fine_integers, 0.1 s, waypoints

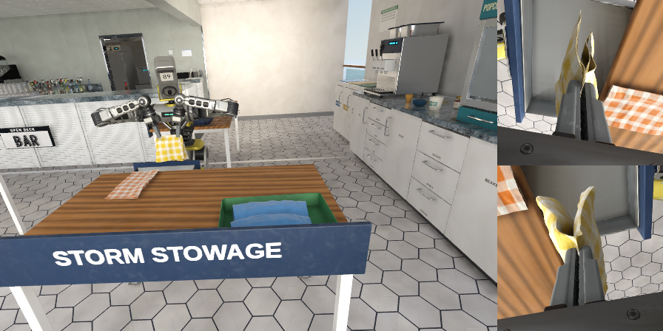R 329 -18 989, 1 22 -98, -100 2 0, 2. L 331 97 988, 0 -21 -98, 100 -2 1, 3. Base. Camera 1818 557 1377, -93 -4 -38, -2 100 -6
32929,-1790,98944,-20802,21263,2283,174,33054,9666,98802,21316,20885,-2178,278,0,0,0

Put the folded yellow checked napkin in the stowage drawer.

31841,-2101,98681,-20859,21299,2275,58,32076,9499,98658,21331,20876,-2265,46,-31,0,0
